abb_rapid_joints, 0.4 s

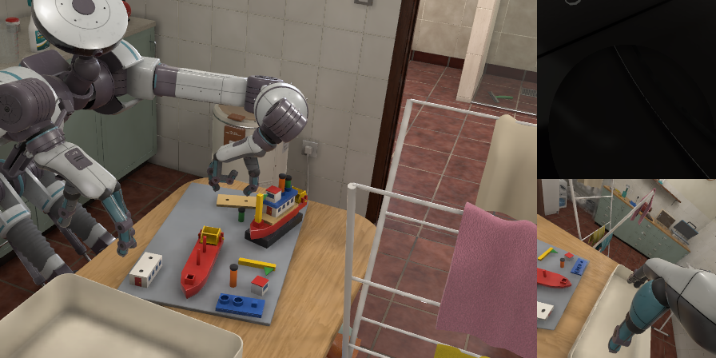R joints 41 110 11 103 102 -64 17, 666 -553 263, 0 0 -100, 100 0 0, 119, tips 21 -14 152, 30 130 154, 6 130 155. L joints 124 22 -75 85 127 -105 -88, 663 -29 97, -4 -2 -100, 95 32 -4, 39, tips 21 -17 146, 22 -99 149, 8 -55 92. Torso joints 271. Camera 1316 -1270 891, -36 80 -48, 90 44 7
T_ROB_R: MoveAbsJ [40.7,109.7,10.8,102.6,102.4,-64.0,17.2], vmax, fine, tool0;
T_ROB_R: g_MoveTo 119.0;
T_ROB_R: Set_thumb [21.3,-13.5,151.9];
T_ROB_R: Set_index [30.0,129.6,153.6];
T_ROB_R: Set_middle [5.7,130.2,154.5];
T_ROB_L: MoveAbsJ [123.6,21.8,-74.9,85.3,126.6,-105.5,-88.1], vmax, fine, tool0;
T_ROB_L: g_MoveTo 38.9;
T_ROB_L: Set_thumb [20.9,-17.4,146.0];
T_ROB_L: Set_index [21.7,-98.9,149.2];
T_ROB_L: Set_middle [8.3,-54.6,92.5];
Set_torso [270.8];

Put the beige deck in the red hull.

T_ROB_R: MoveAbsJ [40.6,109.6,10.6,102.8,102.1,-63.9,17.4], vmax, fine, tool0;
T_ROB_L: MoveAbsJ [133.8,20.4,-90.8,86.7,128.6,-113.7,-120.2], vmax, fine, tool0;
T_ROB_L: g_MoveTo 40.3;
T_ROB_L: Set_thumb [21.4,-16.0,145.8];
T_ROB_L: Set_index [21.6,-99.6,147.6];
T_ROB_L: Set_middle [8.3,-54.6,92.7];
Set_torso [274.1];
